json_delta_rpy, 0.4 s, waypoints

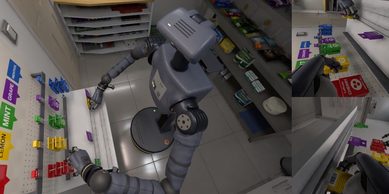R 525 -183 33, 85 1 -53, -2 100 -1, 48, tips 15 13 124, 24 76 125, 6 76 125, -10 40 65, -22 40 58. L 600 210 236, 76 -1 -65, 1 100 -1, 75, tips 15 -1 124, 24 -92 125, 7 -91 126, -10 -40 63, -21 -39 56. Base. Camera 346 311 948, -23 -42 -88, -94 31 9

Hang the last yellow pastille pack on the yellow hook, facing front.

{"right": {"position": {"x": -10.4, "y": 28.0, "z": 49.3}, "rotation": {"roll": -3.0, "pitch": -0.2, "yaw": 6.7}, "grip": 0.34, "thumb": {"thumb_x": 0.6, "thumb_y": 12.1, "thumb_z": -1.0}, "index": {"index_x": -1.0, "index_y": -6.0, "index_z": 0.0}, "middle": {"middle_x": 0.0, "middle_y": -7.0, "middle_z": -1.0}, "ring": {"ring_x": 0.0, "ring_y": 0.0, "ring_z": -4.2}, "little": {"little_x": 1.6, "little_y": 0.0, "little_z": -3.7}}, "left": {"position": {"x": -49.6, "y": -22.7, "z": 6.9}, "rotation": {"roll": 2.4, "pitch": -2.8, "yaw": -12.1}, "thumb": {"thumb_x": 0.1, "thumb_y": 0.3, "thumb_z": 0.0}, "index": {"index_x": -0.1, "index_y": 0.0, "index_z": -0.1}, "middle": {"middle_x": 0.0, "middle_y": -0.3, "middle_z": 0.0}, "ring": {"ring_x": 0.0, "ring_y": 0.0, "ring_z": 2.8}, "little": {"little_x": 0.0, "little_y": 0.0, "little_z": 2.0}}, "base": {"forward": -0.1, "left": 0.0, "turn_left": 0.0}}
